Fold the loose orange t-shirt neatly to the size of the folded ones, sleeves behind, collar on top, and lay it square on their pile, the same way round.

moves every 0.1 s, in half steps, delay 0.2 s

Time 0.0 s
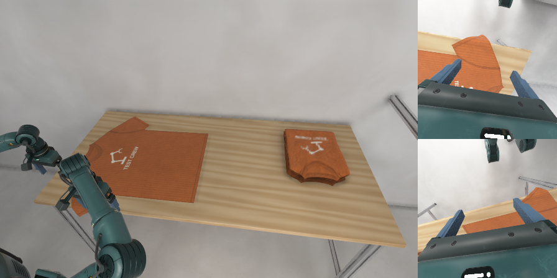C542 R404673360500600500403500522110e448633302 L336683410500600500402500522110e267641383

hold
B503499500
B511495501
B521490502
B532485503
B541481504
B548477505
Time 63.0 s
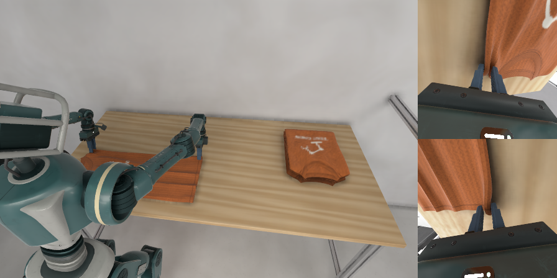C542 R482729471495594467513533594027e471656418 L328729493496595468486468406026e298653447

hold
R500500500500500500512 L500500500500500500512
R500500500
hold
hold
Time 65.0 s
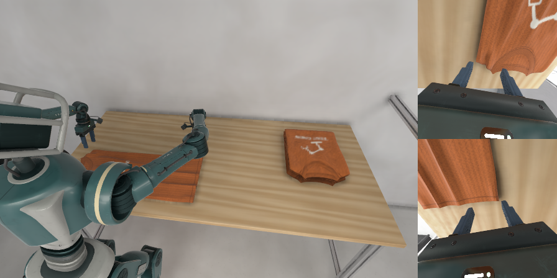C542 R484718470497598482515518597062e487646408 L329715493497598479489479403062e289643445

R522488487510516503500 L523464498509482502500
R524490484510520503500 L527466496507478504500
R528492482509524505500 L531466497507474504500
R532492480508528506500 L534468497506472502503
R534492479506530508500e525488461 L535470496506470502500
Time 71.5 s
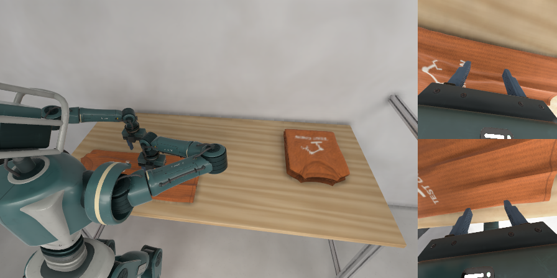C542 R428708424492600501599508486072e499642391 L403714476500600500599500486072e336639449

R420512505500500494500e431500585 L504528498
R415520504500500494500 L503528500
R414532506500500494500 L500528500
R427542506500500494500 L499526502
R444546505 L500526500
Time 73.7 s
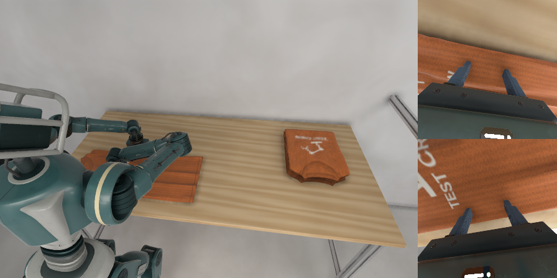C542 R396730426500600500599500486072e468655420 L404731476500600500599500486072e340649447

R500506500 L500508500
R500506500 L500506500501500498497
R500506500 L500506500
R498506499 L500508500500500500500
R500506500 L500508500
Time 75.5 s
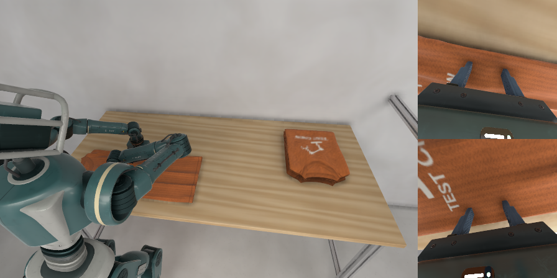C542 R396733426500600500599500486061e467657420 L404733476500600501599500486062e340650447

hold
R502506501500500500493 L500508500498500499494
hold
L498508499500500500500
hold
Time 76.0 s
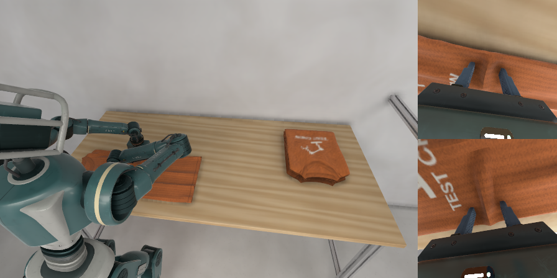C542 R396733426500600500599500487053e468657420 L404733476501600500599499486054e340651447

R503506500500502500494 L497508500500500500493
hold
L500508500
hold
R500508500498500499494 L500508500499500502494
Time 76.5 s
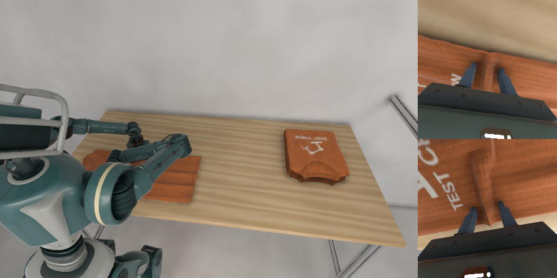C542 R396733426500600500599500486047e468657420 L404733476501600501599499486047e340650447

hold
R501506498
hold
R501506498500500500493 L498510499500500500494
hold
L497508500
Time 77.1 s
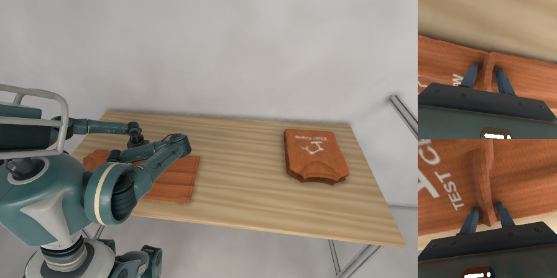C542 R396733426500600500599500486038e467657420 L404733476500600500599500486038e340651447

hold
R502508501497500500494 L498508499500500500493
hold
R501506498500500500500
hold
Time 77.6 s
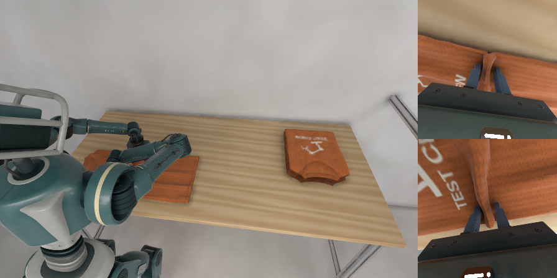C542 R396733426500600500599500486030e467657420 L404733476501600501599499486030e340650447

R503508500500500500493 L499508502499500502493
hold
R500506500
hold
R500506500498500499494 L498508499500500500494
hold
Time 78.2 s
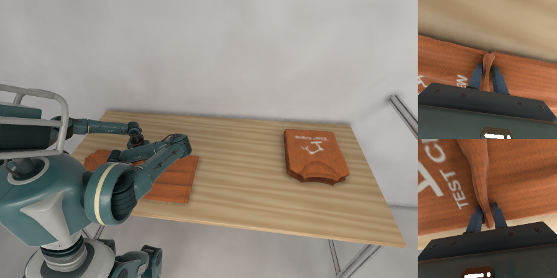C542 R396733426500600500599500486024e468657420 L404733476500600501599500486024e340651447

R503508500
hold
R503506500500500500493 L498510499499500502493
hold
hold
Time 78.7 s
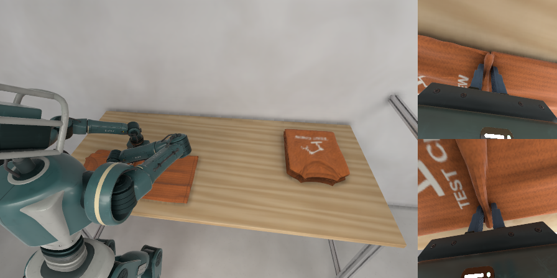C542 R396733426500600500599500486013e467657420 L404733476500600501599500486013e340651447

L497508500
R500508500497500500495 L497508500500500500495
hold
R503506500500500500500
hold
R503508500500500500495 L500510500499500502495
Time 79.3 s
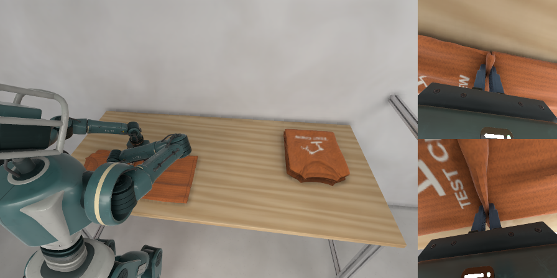C542 R396733426500600500599500486010e468657420 L404733476501600501599499486010e340650447

R503508500498500499495 L500510500499500502495
L500508500
hold
hold
R503506500
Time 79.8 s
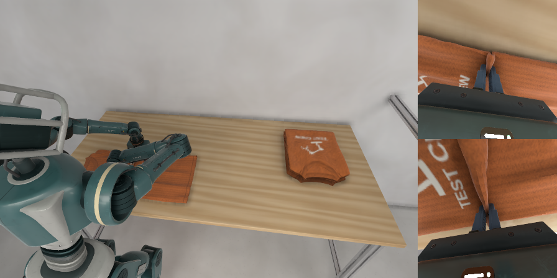C542 R396733426500600500599500486008e468657420 L404733476500600501599500486008e340651447

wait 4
R502502501500502500500 L498504499498502499500
R503498503 L497498497
R503486503 L498488499
R502474501 L500476500
R500464500 L500464500
R500458500 L499458502
R500454497 L499454502
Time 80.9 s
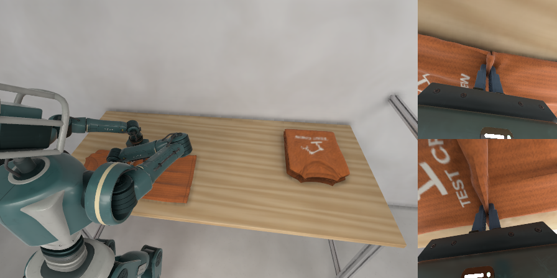C542 R397729426500600500599500486008e469654420 L404729476501600500599499486008e338647448

R501454498 L499454502
R500454500 L500454500499500502500
R499454502 L502454501
R498454499 L500456500
R498456499 L500454500
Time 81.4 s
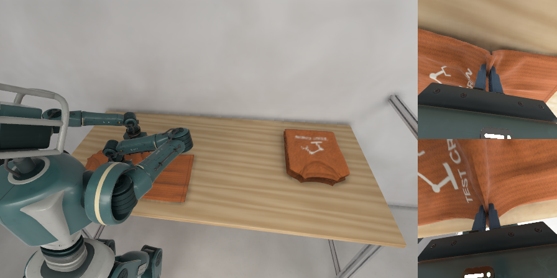C542 R397716426500600500599500486008e470648420 L403716476500600500599500485008e336640449

R500456500e499468502 L500454500
R500454500 L500454503
R500454500 L499456502
R500454500 L500454500
R500454500 L500454500
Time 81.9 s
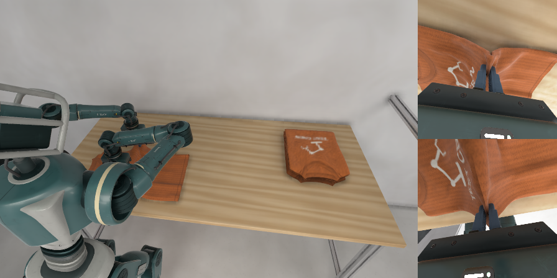C542 R396703426500600500599500486008e470640420 L403704476500600500599500485008e335633449

R500454500498502499500 L500454503
R499454502 L500454500
R499456502 L500456500
R500462500 L500462500
R500470500 L502470501
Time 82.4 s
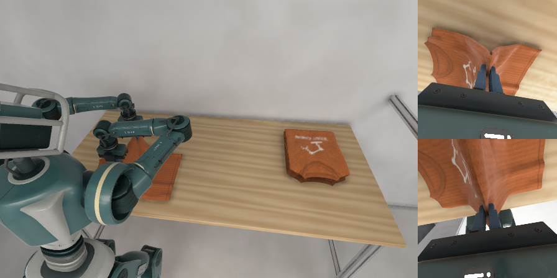C542 R396691426500600500599500485008e470633420 L403691476500600499599500485008e334627448

R500480500 L500480500
R500488500 L500488500
R500494500
L500498500
hold
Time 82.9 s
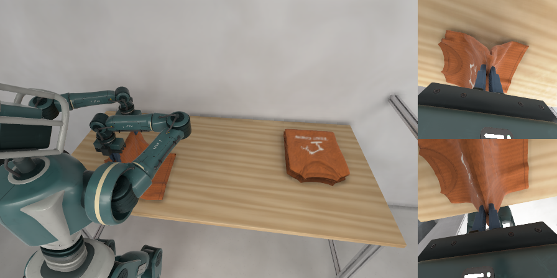C542 R396685426500600500599499485008e470631420 L403685477500600499599500485008e334625448

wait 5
R498498499502498501500 L501498498
L501496498502498501500
R500494500 L501492498
R500490500 L500490500
R500486500 L500486500
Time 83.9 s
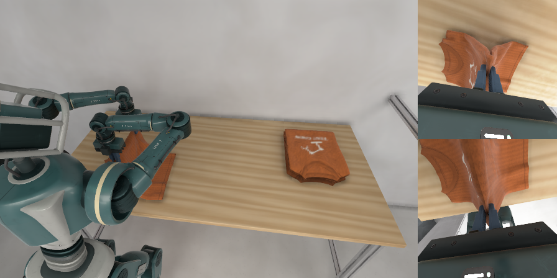C542 R396684426500600500599500486008e471631420 L403684476500600500599500486008e334624447

R500482500 L500482500
R500478500 L500478500
R500476500 L500476500
R500474500 L500472500
R499470502 L502470501
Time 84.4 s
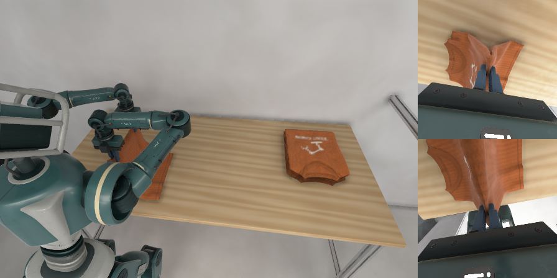C542 R396679426500600500599500486008e471628419 L403679476500600500599500486008e334622447

R500466500 L500466500
R500464500 L500464500
R500462500 L500462500
R500462500499500502500 L500462500
R500462500 L500460500
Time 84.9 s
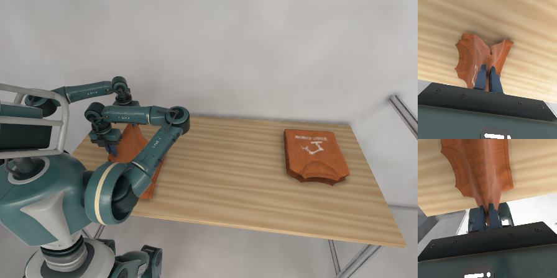C542 R396671426500600501599500486008e470623418 L404671476500600500599500486008e335618445

R500462500 L500462500
R498462499 L500462500
R500462500 L500462500
R500462500 L500462500
R502460501500498500500 L500460500500498500500
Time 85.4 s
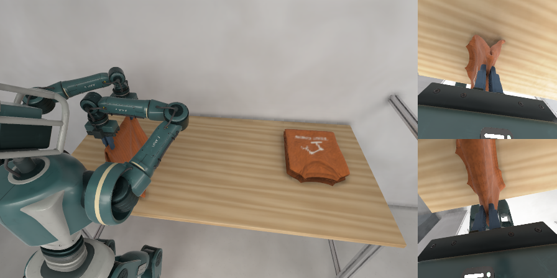C542 R396660426499600500599501486008e469618417 L403660476500600500599500486008e337613444

R503458500e496472492 L497460500
R503458500500496500500e499462486 L497458500500498500500
R503460500e501458480 L497458500500496500500
R504462498500496500500e500470484 L496462499500494500500
R506466500500494500500e499484492 L494466500500494500500
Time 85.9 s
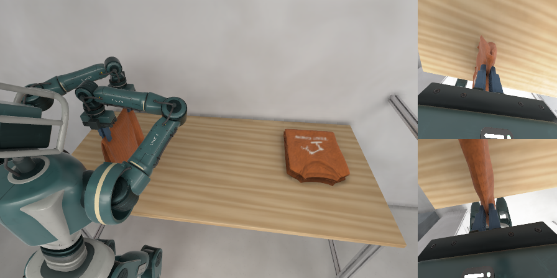C542 R397649426499600500599501488008e469610414 L403649476500600500599500487008e338608441

R506470500500494500500e501486493 L494472500500494500500
R506478500500494500500e502486491 L494480500500494500500
R506484500500492500500e505486488 L493482502502492501500
R508486499500488500500e506486487 L489486501502488501500
R511488499503486500500e509488486 L487488497500486500500
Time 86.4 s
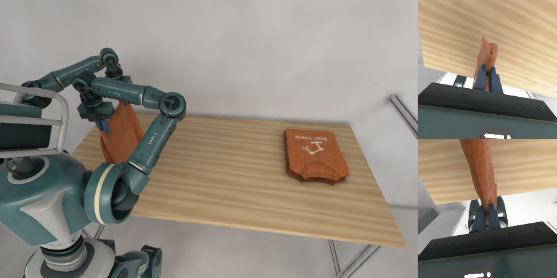C542 R398641425500600500600500494008e469606411 L402641476500600500600500493008e339605439

R515490497503484500500e513494488 L484490497501482498500
R518490497500480500500e513492485 L483490496501480498500
R520490498500476500500e515486479 L478490495500478500500
R520492498503474500500 L475492492500474500500
R521492497503474500500 L474492491503472500500
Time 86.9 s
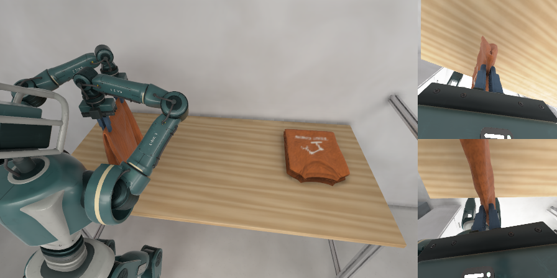C542 R402638425499600501600500509008e473603407 L397638476501600501600499509008e333603439

R521492500501472498500e517498486 L473492488503472500500
R521494502501470498500e515490479 L475494487501472498500
R521494502504470498500 L473494485501470498500
R523494504504470498500 L473494485501470498500e465482492
R522494505503472500500e516502487 L474494484501472498500
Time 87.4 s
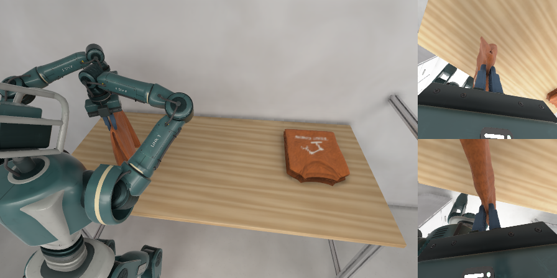C542 R408636425500600503594499535008e477602403 L390636473501600503594498535008e323600439

R520496507501472498500e514492480 L477496481501472498500
R519496505503472497500 L477496481501472498500
R516496506503474500500 L477496481501474498500
R516498509501474498500e511502491 L480498480501474498500
R516498509503476497500e509490484 L483498480501476498500
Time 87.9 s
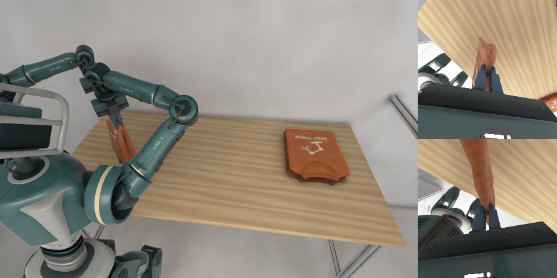C542 R414635426500600505581497559008e481603400 L384635468501600505581496558008e314596437

R514496509504476498500e507494488 L481496479501476498500
R511496509504474498500 L482496477501476498500
R512498510501474498500 L482498477501474498500
R512498510501476498500 L485498477503474497500
R512498510503476497500e505498491 L484498476503476497500
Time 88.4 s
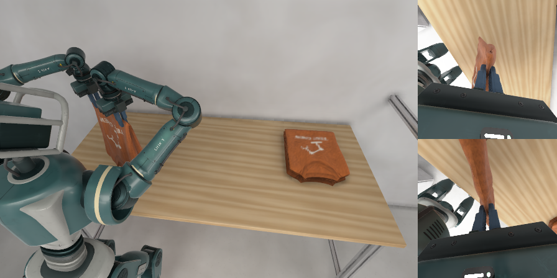C542 R417635429501600508565494576008e483603398 L379635462501600507565494575008e307593434

R509498511504474498500e503490487 L485498474501476498500
R508498512504474498500e502494491 L485498474503474497500
R508498512503476497500 L488498474503474497500
R507498514503476497500 L488498474503476497500
R505500512503478497500 L489498475501478498500
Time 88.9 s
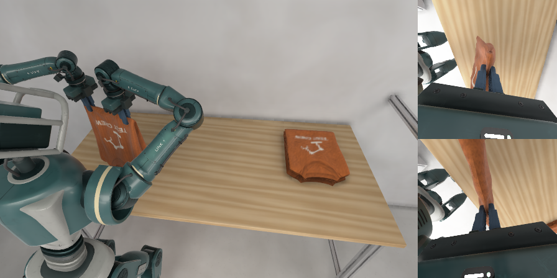C542 R420634432501599510545491589008e484603396 L375634455502599511545490589008e301590430

R505500510503480497500 L491498477501480498500
R504500508503482497500 L494500479503482497500
R501500508503484497500 L494500482503484497500
R501500508501486498500 L494500485501486498500
R500498506501488498500 L496498486500490497500
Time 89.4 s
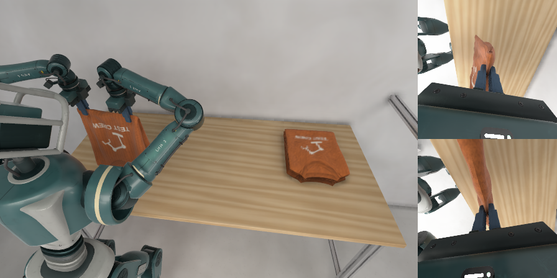C542 R422634435502599513527488595008e484604398 L372634449502599513527487595008e298588426

R502498504501490498500e501496496 L498498487500492497500
R499500504501492498500 L498498490500492500500
R500500503e499490492 L500500494500494500500
R502500501500498500500e499486489 L500500497
R500498500502498501500
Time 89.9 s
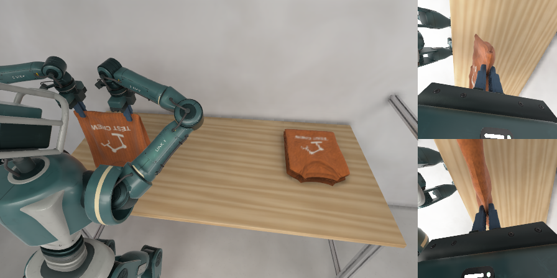C542 R421634436502599514518486597008e484603397 L371634445502599514518486597008e297587425

hold
R500500500
hold
hold
hold
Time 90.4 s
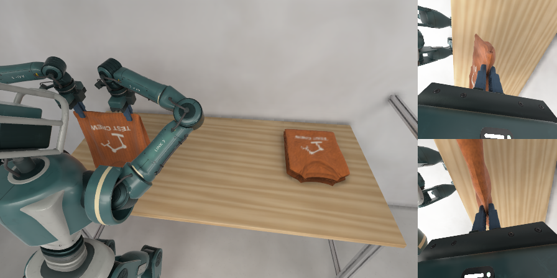C542 R422634437501599514517486597008e484602396 L371634445502599514518486597008e297587425

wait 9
B500499500
B500497500
B500495500
B500493500
B500491500
B500490500
B501489500
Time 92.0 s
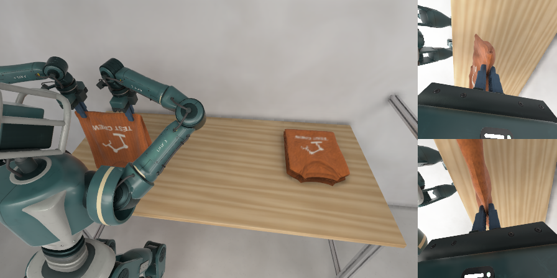C542 R424634436501599514517486597008e487602396 L374634445502599514518486597008e300587424

B501487500
B501485500
B501484500
B501483501
B501481501
